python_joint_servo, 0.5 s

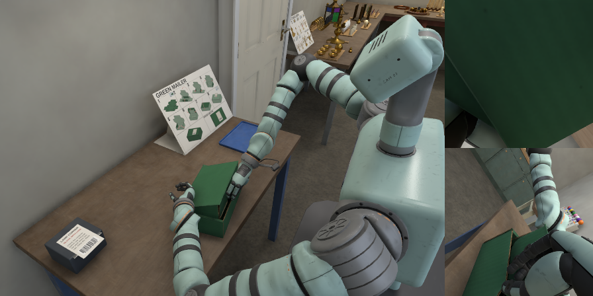R joints 98 55 -121 118 -28 -11 103, 415 -63 96, 24 17 -96, 9 98 20, 9, tips 12 28 104, 18 50 106, 4 50 106. L joints 49 33 -59 80 20 0 -41, 604 9 87, 92 -23 -31, 21 97 -11, 20, tips 12 -23 104, 17 -56 105, 3 -56 105. Torso joints 256. Base. Camera 105 578 804, 39 -71 -58, -88 -48 0
right.servo_j([1.714, 0.966, -2.114, 2.060, -0.480, -0.193, 1.801])
right.gripper.move(0.009)
right.move_thumb(0.012, 0.028, 0.104)
right.move_index(0.018, 0.050, 0.106)
right.move_middle(0.004, 0.050, 0.106)
left.servo_j([0.849, 0.572, -1.027, 1.403, 0.357, -0.008, -0.710])
left.gripper.move(0.020)
left.move_thumb(0.012, -0.023, 0.104)
left.move_index(0.017, -0.056, 0.105)
left.move_middle(0.003, -0.056, 0.105)
torso.move(0.256)
base.move(0.000, 0.000, 0.000)

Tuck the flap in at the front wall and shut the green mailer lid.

right.servo_j([1.702, 0.982, -2.110, 2.080, -0.497, -0.195, 1.786])
right.gripper.move(0.010)
right.move_thumb(0.013, 0.028, 0.105)
right.move_middle(0.004, 0.052, 0.106)
left.servo_j([0.803, 0.544, -0.980, 1.400, 0.309, -0.001, -0.758])
left.move_thumb(0.013, -0.023, 0.105)
left.move_index(0.017, -0.055, 0.105)
left.move_middle(0.004, -0.056, 0.106)
